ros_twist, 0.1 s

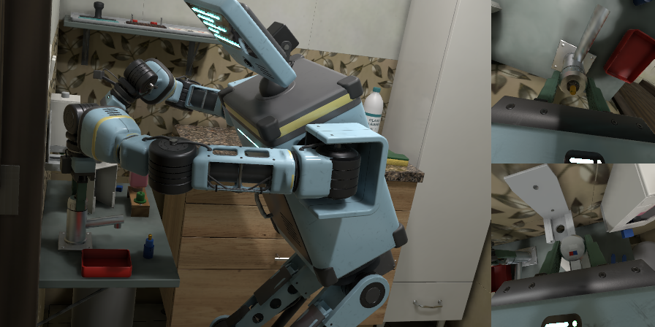R 517 -330 983, 61 -4 -79, -6 -100 0, 41. L 553 -90 873, 0 0 -100, -12 99 0, 46. Base. Camera 672 1279 1441, -35 -89 -30, -94 32 14

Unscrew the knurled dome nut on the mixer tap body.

right_twist: {linear: {x: 0.000, y: 0.000, z: 0.000}, angular: {x: 0.00, y: 0.00, z: 0.00}}
right_gripper: {position: 0.031}
left_twist: {linear: {x: 0.000, y: 0.000, z: 0.000}, angular: {x: 0.00, y: 0.00, z: 1.98}}
left_gripper: {position: 0.037}
cmd_vel: {linear: {x: 0.000, y: 0.000}, angular: {z: 0.00}}
